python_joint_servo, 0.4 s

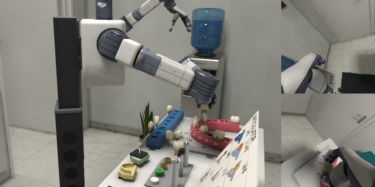R joints 67 24 -83 109 -148 97 -87, 525 -42 116, 0 0 -100, 97 -23 0, 38, tips 15 20 125, 24 72 125, 6 73 125, -10 42 56, -22 42 51. L joints 104 67 -66 102 -98 94 -147, 525 361 455, 0 0 -100, -100 0 0, 96, tips 15 12 123, 21 -106 124, 4 -106 125, -13 -107 122, -28 -104 102. Torso joints 701. Base. Camera -59 -1246 534, 21 94 -27, 98 -21 2
right.servo_j([1.161, 0.426, -1.454, 1.909, -2.587, 1.691, -1.521])
right.gripper.move(0.038)
right.move_thumb(0.015, 0.020, 0.125)
right.move_index(0.024, 0.072, 0.125)
right.move_middle(0.006, 0.073, 0.125)
right.move_ring(-0.010, 0.042, 0.056)
right.move_little(-0.022, 0.042, 0.051)
left.servo_j([1.815, 1.178, -1.152, 1.786, -1.709, 1.647, -2.570])
left.gripper.move(0.096)
left.move_thumb(0.015, 0.012, 0.123)
left.move_index(0.021, -0.106, 0.124)
left.move_middle(0.004, -0.106, 0.125)
left.move_ring(-0.013, -0.107, 0.122)
left.move_little(-0.028, -0.104, 0.102)
torso.move(0.701)
base.move(0.000, 0.000, 0.000)

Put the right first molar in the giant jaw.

right.servo_j([1.339, 0.303, -1.588, 1.671, -2.323, 1.893, -0.998])
right.gripper.move(0.023)
right.move_thumb(0.016, 0.028, 0.123)
right.move_index(0.024, 0.067, 0.124)
right.move_middle(0.006, 0.069, 0.124)
right.move_ring(-0.010, 0.042, 0.057)
right.move_little(-0.021, 0.042, 0.051)
left.servo_j([1.814, 1.179, -1.152, 1.787, -1.708, 1.646, -2.570])
